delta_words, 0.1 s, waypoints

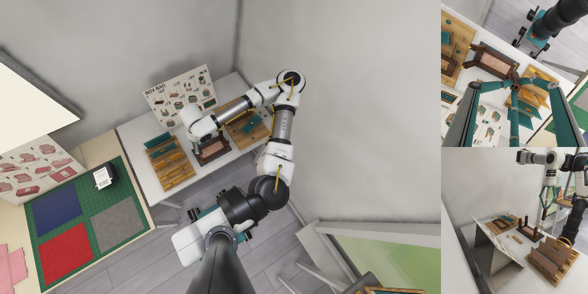R -112 896 347, -3 100 -2, -86 -3 -50, 16, tips 0 -10 199, 14 8 200, -14 8 200. Base. Camera 1156, 0 93 36, 100 0 0

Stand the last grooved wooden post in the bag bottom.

R down 9 away 2 tipnear 1 tipleft 1 close 14t500505499i490496497m510496497 B500500500
